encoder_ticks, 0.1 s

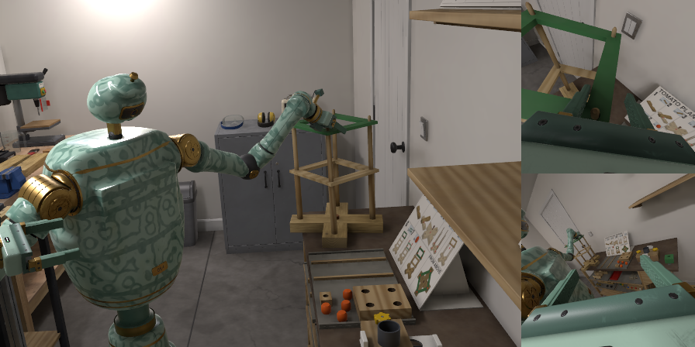R joints -13 48 58 119 -71 103 -63, 285 -361 488, 36 93 -7, 90 -37 -23, 110. L joints 14 61 48 93 51 -114 -120, 302 803 459, 28 77 -58, 94 -34 -1, 62. Torso joints 414. Base. Camera 1215 -941 911, -56 77 -30, 82 57 -7
1903,2595,2709,3406,1240,3220,1335,110,2208,2739,2598,3105,2630,750,686,62,414,0,0,2048

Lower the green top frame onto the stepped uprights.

1904,2596,2710,3406,1240,3220,1336,110,2233,2728,2606,3169,2672,648,727,62,413,0,0,2048
